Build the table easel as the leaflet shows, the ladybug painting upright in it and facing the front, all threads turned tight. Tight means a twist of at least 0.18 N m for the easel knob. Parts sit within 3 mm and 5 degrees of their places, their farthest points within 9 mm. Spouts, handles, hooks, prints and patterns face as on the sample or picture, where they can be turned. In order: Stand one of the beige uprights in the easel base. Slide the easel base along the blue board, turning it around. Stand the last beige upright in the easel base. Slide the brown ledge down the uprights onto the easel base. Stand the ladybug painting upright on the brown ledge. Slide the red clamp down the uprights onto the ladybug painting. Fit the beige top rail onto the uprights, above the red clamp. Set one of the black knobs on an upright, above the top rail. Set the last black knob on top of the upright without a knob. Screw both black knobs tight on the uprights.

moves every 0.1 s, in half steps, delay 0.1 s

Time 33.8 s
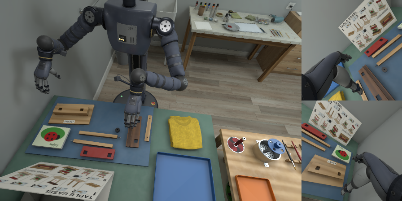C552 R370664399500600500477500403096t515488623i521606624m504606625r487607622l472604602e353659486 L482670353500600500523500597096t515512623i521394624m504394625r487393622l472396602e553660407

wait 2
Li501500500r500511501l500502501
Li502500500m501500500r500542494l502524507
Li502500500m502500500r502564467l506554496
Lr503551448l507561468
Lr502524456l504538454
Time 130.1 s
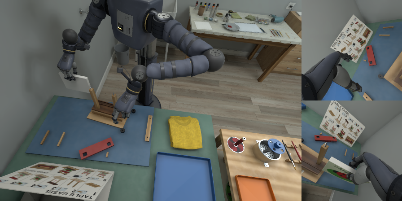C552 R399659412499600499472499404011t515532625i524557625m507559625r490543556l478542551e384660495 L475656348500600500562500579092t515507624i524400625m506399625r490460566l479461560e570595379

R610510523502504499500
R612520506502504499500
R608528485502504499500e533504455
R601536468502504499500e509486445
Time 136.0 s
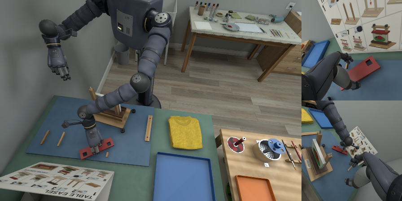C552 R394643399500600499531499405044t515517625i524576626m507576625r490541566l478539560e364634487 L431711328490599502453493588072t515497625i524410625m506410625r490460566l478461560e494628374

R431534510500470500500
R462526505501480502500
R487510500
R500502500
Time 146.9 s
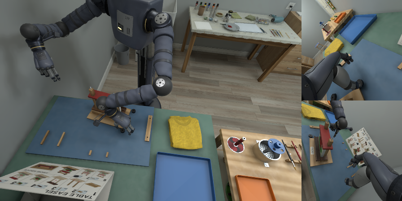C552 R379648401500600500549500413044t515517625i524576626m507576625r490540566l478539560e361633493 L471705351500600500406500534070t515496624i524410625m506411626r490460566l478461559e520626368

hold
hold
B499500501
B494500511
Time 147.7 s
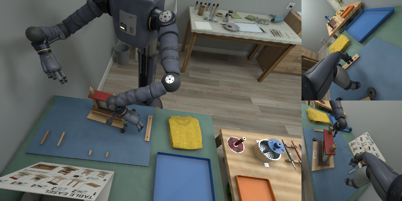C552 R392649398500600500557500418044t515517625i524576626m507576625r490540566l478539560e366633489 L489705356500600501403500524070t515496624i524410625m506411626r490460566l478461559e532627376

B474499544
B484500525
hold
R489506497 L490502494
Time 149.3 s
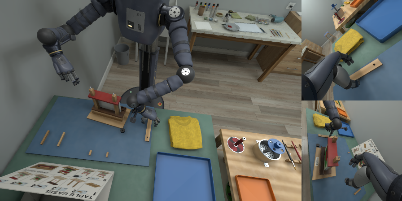C552 R401647394500600500559500419044t515517625i524576626m507576625r490540566l478539560e372632482 L510713365500600501401500513050t515486625i524421625m506421626r490460566l478461559e551631394

R435488480500518500500 L500528500498500501500t501484498i499508499m500507498r500499498l501500499
R449490486500518500500 L503548501t500501500i500501500m500501500r500499500l501500500
R473494492500512500500 L502550499t500489498i500508499m500508499r500500499l500500499
L500540500t499505501i501498501m500499501r500500501l500500501
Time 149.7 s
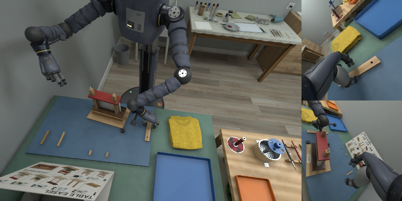C552 R391645391500600500550500413044t515517625i524576626m507576625r490540566l478539560e371629482 L510720365500600500401500513039t516479624i523425625m506424625r490459565l479461559e550634395

R500500500 L500522500i500498500
hold
Lt500505500
hold
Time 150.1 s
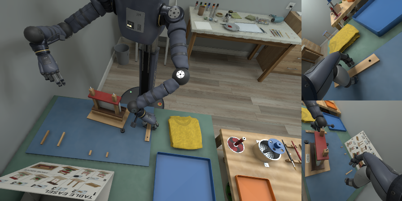C552 R390645390500600500549500413044t515517625i524576626m507576625r490540566l478539560e371629482 L510724365500600500401500513041t515480624i523424625m506424625r490460566l479461559e548636396

Lt500497500i500504500m500504500
Lt500489500i500511500m500512500
Li500511500m500512500
Lt500492500i500508500m500504500
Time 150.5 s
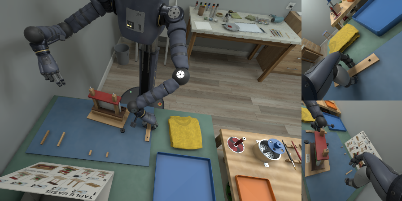C552 R390645390500600500549500413044t515517625i524576626m507576625r490540566l478539560e371629482 L510724365499600500401499513032t515476624i524431625m506429626r490460566l479461560e548636396

L498496501t501496498i500499499m500503497r500500499l500500499
L495470498500504500500t501495498i500499499m500503497r500500498l500500498e506480490
L489436497500510500500t501489497i499506498m500509497r500500497e516464483
L478418493500520500500i499508499r500500497l500500498e515458481
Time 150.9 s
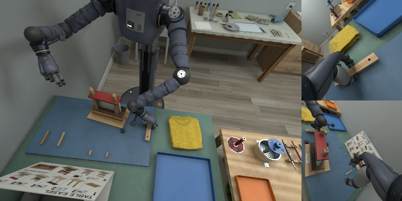C552 R390646390500600500549500413044t515517625i524576626m507576625r490540566l478539560e371629482 L510720364499600500401499515025t516472623i524432625m506432624r490460565l478460558e549635395

L463418490500532500500t500489498i499509499m500508499l500500498e501460481
L451420485500538500500t500487497r500499498e490460481
L447424485499538498500t501485496e486462483
L443426487500538500500t501484496i499507498m499507498l501500499e482462483
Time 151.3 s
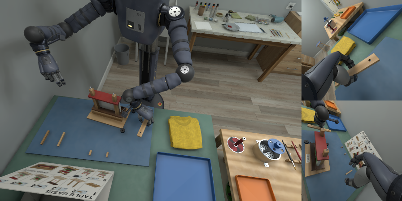C552 R390646390500600500549500413044t515517625i524576626m507576625r490540566l478539560e371629482 L500700362500600500409500541023t515473624i524434625m507434625r490459562l478460556e549624390

L441426488502538499500t501483495m499508497r500500499
L440426489500536500500t502482495i499509498m499509497
L438428490500536500500
L439430492500538500500t502480494i499510497m500510496r500500499l500499499
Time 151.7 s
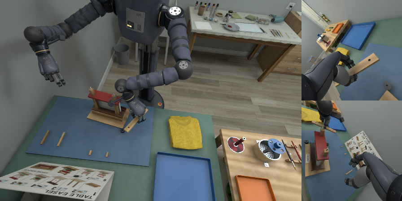C552 R390645390500600500549500413044t515517625i524576626m507576625r490540566l478539560e371629482 L489686360500600500421500562023t515472624i523434625m506434625r490459561l479460555e545618388

L437430493500538500500e474458489
L436432496500538500500t502478493i499511496m500511496l500499499e472454490
L436432498500538500500t502477492r499499499
L435432501501538502500t502476491i498511496m499512495l500500499
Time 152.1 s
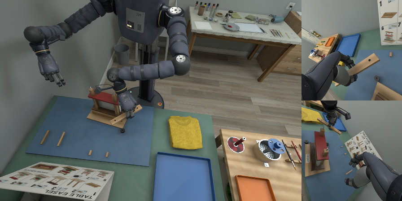C552 R390645390500600500549500413044t515517625i524576626m507576625r490540566l478539560e371629482 L475672359500600500442500582023t515472624i524435625m507434625r490459560l479459554e540609386

L431434503501538502500t502475491i498512496r500499499
L431436507498538501500t502474491m499513495r500500499
L430438513498536501500
L430442522500536500500t503472490i498514496m499514494r500500499l500500499e464466501
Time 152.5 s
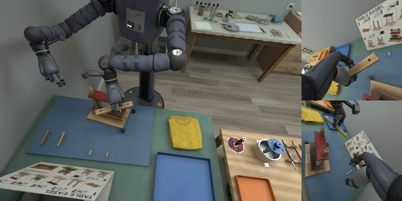C552 R390646390500600500549500413044t515517625i524576626m507576625r490540566l478539560e371629482 L460657360500600500467500594022t515472624i524434625m507434625r490458559l478459553e533602385

L430448531500538500500e467464502
L434460547500538500500t503470488i498515495m499515493
L440474562501538502500
R500498500 L454494575501538502500t503468487i498516494m499516493r500499499l501499499
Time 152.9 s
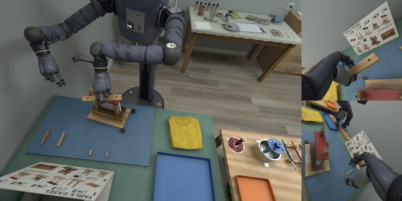C552 R390646390500600500549500413044t515517625i524576626m507576625r490540566l478539560e371629482 L446648368501600500495500600022t515472624i523434625m506434625r490458558l478459553e526595386

L469512582500538500500
L487526577500538500500t504466486i498517494m499517493
L497528565501534502500e512510498
L502520538501520502500t504464484i498518494m500518492r500500499
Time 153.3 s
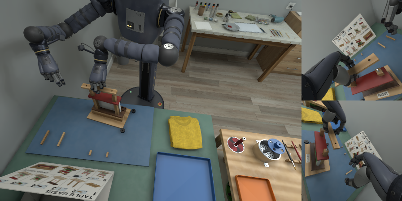C552 R390645390500600500549500413044t515517625i524576626m507576625r490540566l478539560e371629482 L440651384500600500523500597022t515472624i523435625m506435625r490457557l479458552e523597386

L502508512500508500500
hold
Lt504465485i498517494m499517492l500500499
Lt504466486
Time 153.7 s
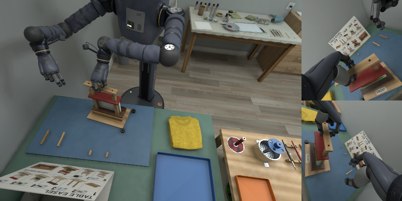C552 R390646390500600500549500413044t515517625i524576626m507576625r490540566l478539560e371629482 L440652387500600500529500596022t515472624i524435625m507435625r490457557l479458552e524597386

L501504502499496498500t504467486i497516494m498516493r499499499
L502510504497494499500t504468487i497515495
L502510504497496499500t504469487
Lm500515493
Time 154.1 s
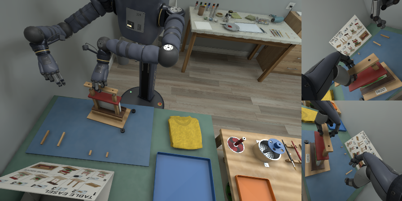C552 R390645390500600500549500413044t515517625i524576626m507576625r490540566l478539560e371629482 L440654388500600499526501596022t515472624i523435625m505435625r490457556l478458551e523598386

hold
hold
L501500502500502500500
L503500501499504503500
